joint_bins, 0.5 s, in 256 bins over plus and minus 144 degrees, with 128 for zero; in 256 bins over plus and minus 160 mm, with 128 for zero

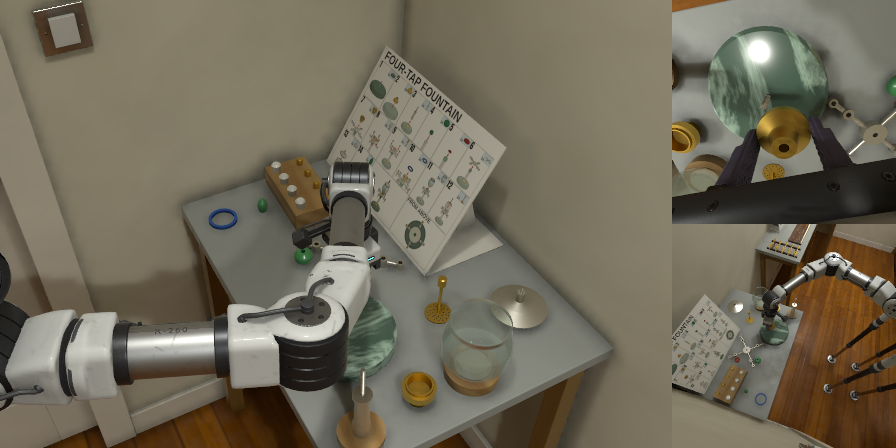R joints 32 88 -99 87 -91 81 -125, 795 110 118, 0 0 -100, 0 100 0, 56. Torso joints 675. Base. Camera 317 -633 1063, 38 63 -67, 85 -52 0

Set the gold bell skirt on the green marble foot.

129 128 128 126 128 128 126 107 128 128 128 128
